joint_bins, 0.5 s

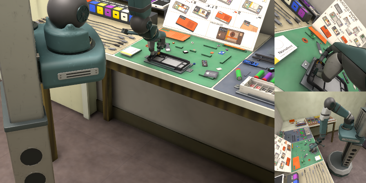R joints -37 49 125 -41 1, 449 317 16, 13 11 -99, 79 59 17, 2, tips 18 34 106, 19 59 109, 6 44 65. Torso joints 694. Base. Camera -100 -1131 767, 26 82 -51, 95 -30 0

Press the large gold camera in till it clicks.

128 127 128 128 128 18 128 126 128 128 131 128 128 128 133 128 128 128 128
